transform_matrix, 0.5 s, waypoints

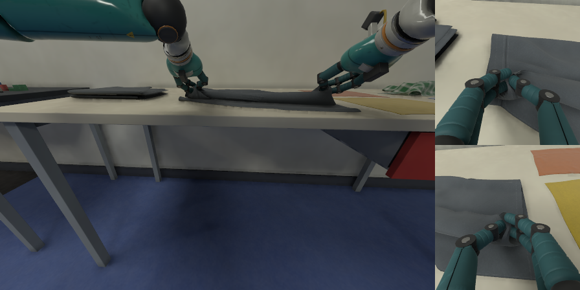R 594 -296 855, 84 -5 -53, -7 -100 -1, 0, tips 0 -11 146, 12 3 148, -12 4 147. L 700 79 846, 84 -5 -53, -6 -100 -1, 0, tips 0 10 144, 12 -2 147, -12 -3 146. Base. Head 0 26. Camera 180 0 882, 90 0 -44, 0 -100 0
right matrix: 0.531 -0.067 0.845 0.594 -0.042 -0.998 -0.052 -0.296 0.846 -0.008 -0.533 0.855; gripper: 0.000; thumb: 0.000 -0.011 0.146; index: 0.012 0.003 0.148; middle: -0.012 0.004 0.147
left matrix: 0.532 -0.064 0.844 0.700 -0.045 -0.998 -0.047 0.079 0.845 -0.013 -0.534 0.846; gripper: 0.000; thumb: 0.000 0.010 0.144; index: 0.012 -0.002 0.147; middle: -0.012 -0.003 0.146
base: 0.000 0.000 0.000
head: 0.000 0.451

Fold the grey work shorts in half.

right matrix: 0.532 -0.067 0.844 0.593 -0.042 -0.998 -0.052 -0.296 0.845 -0.008 -0.534 0.853; thumb: 0.000 -0.014 0.144; index: 0.012 0.010 0.146; middle: -0.012 0.013 0.146
left matrix: 0.533 -0.064 0.844 0.700 -0.045 -0.998 -0.047 0.079 0.845 -0.013 -0.534 0.845; thumb: 0.000 0.015 0.144; index: 0.012 -0.010 0.147; middle: -0.012 -0.012 0.146
